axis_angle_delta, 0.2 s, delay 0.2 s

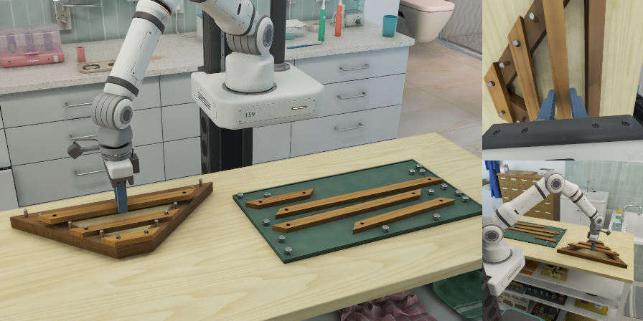R 456 -469 58, 0 0 -100, -100 1 0, 23. Base. Camera 1626 -635 746, -83 32 -45, 36 93 1

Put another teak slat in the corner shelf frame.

position: 0.0 0.0 -1.3; gripper: 0.0
